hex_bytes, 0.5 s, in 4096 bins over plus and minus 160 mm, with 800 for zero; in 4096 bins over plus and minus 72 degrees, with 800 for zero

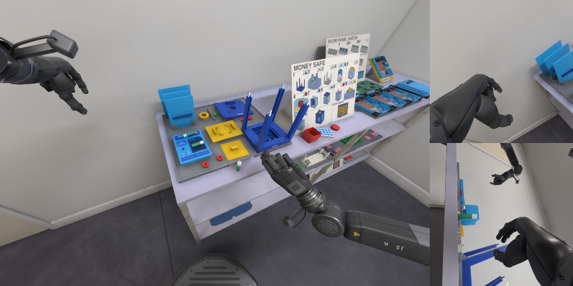R 182 382 297, -20 5 98, -75 -65 -12, 22, tips 15 28 124, 23 65 125, 6 66 125, -10 41 66, -22 39 60. L -347 198 344, -9 97 25, 33 26 -91, 39, tips 15 -10 125, 15 -84 126, 6 -44 74, -10 -40 66, -22 -39 60. Base. Head 0 38. Camera 472, 0 73 68, 100 0 0

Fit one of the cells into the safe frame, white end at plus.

B7F91F6F166D86F479AFB7FE7DB7FF80081580080081380080080080080080080080080080080080080099B800800800800800800800800800800800800800800800800800800800800
